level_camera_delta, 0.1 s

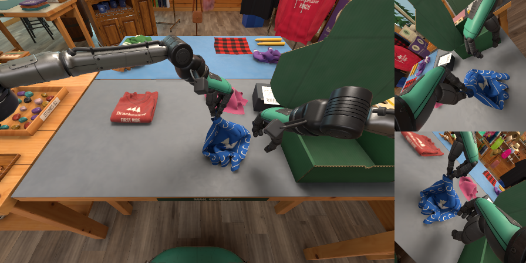R 184 371 281, 0 100 0, -27 0 96, 40, tips 15 19 125, 21 74 125, 4 74 125, -13 75 122, -28 76 109. L 61 351 376, 1 100 1, -94 1 -33, 0, tips 14 -36 126, 25 -47 125, 3 -49 126, -13 -47 122, -27 -49 109. Base. Head 0 43. Camera 497, 0 76 65, 100 0 0

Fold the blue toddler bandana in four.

R500500500500500500501t500500500m500500500r500500500l500500500 L494486500499499501500t503473489i495510496m501507496r500500500l500500500 B500500500
